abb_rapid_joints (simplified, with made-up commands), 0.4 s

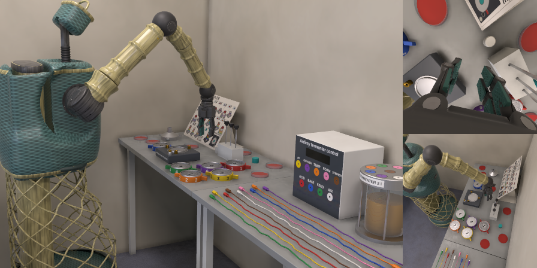R joints 135 -1 15 97 -15 -40 -12, 770 -71 125, 0 1 -100, 59 -81 -1, 46. Torso joints 570. Base. Camera -618 -2487 780, 48 85 -23, 87 -49 2
MoveAbsJ [135.3,-1.2,15.5,97.5,-15.0,-39.7,-12.5], v10, fine, tool0;
g_MoveTo 46.4;
Set_torso [569.9];
Set_base [0.0,0.0,0.0];

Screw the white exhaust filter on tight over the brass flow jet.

MoveAbsJ [132.5,-4.6,12.7,89.5,-8.8,-43.3,-0.2], v150, fine, tool0;
Set_base [0.2,0.0,0.0];
